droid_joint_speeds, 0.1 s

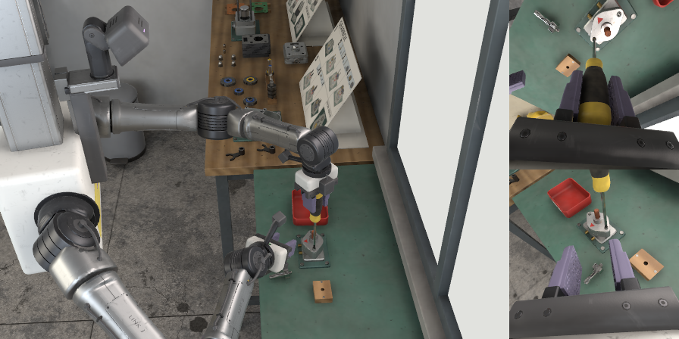R joints 49 55 -66 125 34 -34 -145, 507 -136 155, 64 64 -42, 71 -70 0, 36. L joints 82 -2 -72 58 74 -101 -8, 609 -61 207, -1 0 -100, 91 42 -1, 29. Torso joints 360. Base. Camera 249 -1225 1280, 14 77 -62, 98 -21 -4

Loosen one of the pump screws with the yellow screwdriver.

[0.00, 0.00, 0.00, 0.00, 0.00, 0.00, 0.00, 0.61, -0.07, -0.03, 0.15, -0.01, -0.16, -0.07, 2.04, 1.00, 0.000, 0.000, 0.000, 0.00]
